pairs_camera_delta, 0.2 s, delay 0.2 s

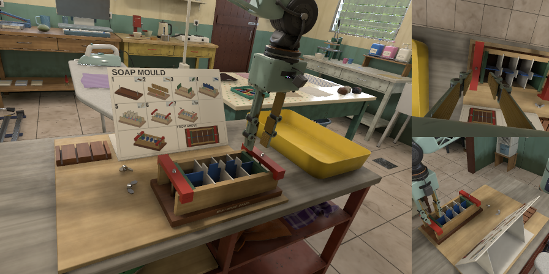R 155 8 758, -15 88 46, -87 11 -49, 50. Camera 484, 13 -89 -45

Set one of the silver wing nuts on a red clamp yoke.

position x=-106 y=-26 z=+9 rotation rx=+7.1 ry=-8.6 rz=+3.3
